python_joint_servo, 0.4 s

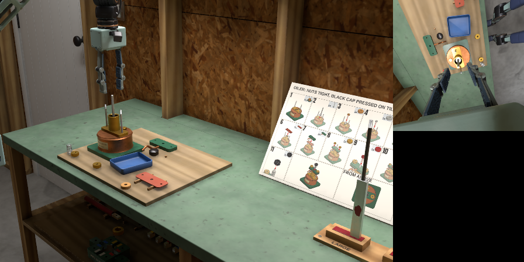R joints 23 43 51 90 -36 65 -54, 555 102 243, -1 0 -100, -100 0 1, 52. Torso joints 427. Base. Camera -304 -1131 650, 66 66 -36, 70 -71 0
arm.servo_j([0.401, 0.755, 0.888, 1.571, -0.621, 1.126, -0.937])
arm.gripper.move(0.052)
torso.move(0.427)
base.move(0.000, 0.000, 0.000)

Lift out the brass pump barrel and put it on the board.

arm.servo_j([0.402, 0.761, 0.883, 1.580, -0.626, 1.110, -0.935])
